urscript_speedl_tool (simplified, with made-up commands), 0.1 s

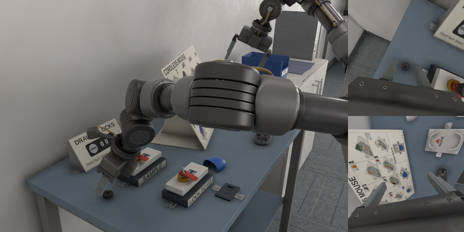R 246 295 1163, -36 92 13, 89 38 -24, 110. L -177 495 707, -44 88 18, 37 0 93, 45. Camera 538, 0 40 92, 100 0 0

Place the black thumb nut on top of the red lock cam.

right: speedl(in_tool([0.000, 0.000, 0.000, 0.00, 0.00, 0.00]), a=5)
right: rq_move(0)
left: speedl(in_tool([0.000, 0.000, 0.000, 0.00, 0.00, 0.00]), a=5)
left: rq_move(150)
